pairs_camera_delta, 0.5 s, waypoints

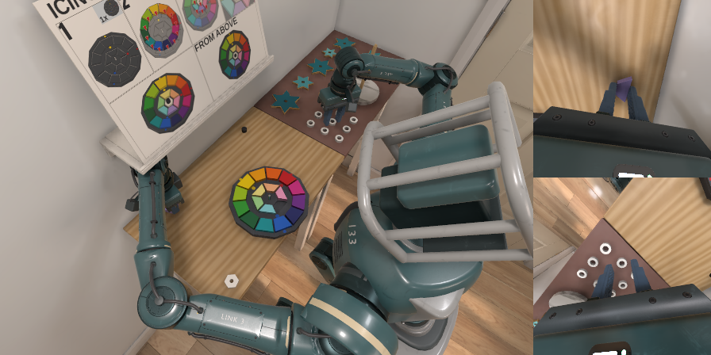R 204 -181 981, -3 54 84, -93 30 -22, 31. L -263 79 878, -2 54 84, -65 -65 39, 21. Base. Camera 819, 2 -54 -84

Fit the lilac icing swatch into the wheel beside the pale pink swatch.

R: position x=+0 y=+0 z=+0 | L: position x=+105 y=+9 z=-19 rotation rx=-0.8 ry=+28.2 rz=+44.6 grip=-4
